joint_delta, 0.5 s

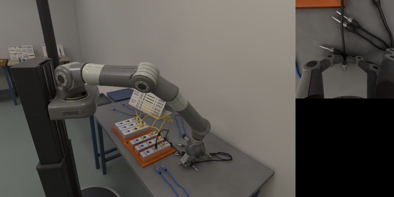R joints 33 79 29 69 -49 50 -30, 684 -153 873, 0 9 -100, 95 33 3, 6, tips 0 -16 159, 30 121 161, 0 13 161, -30 124 157. Torso joints 990. Base. Camera 285 -844 1619, 17 90 -41, 98 -17 3

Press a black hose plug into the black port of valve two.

R502488501511502501501494t500517488i500488509m500473481r500487511 B500500500
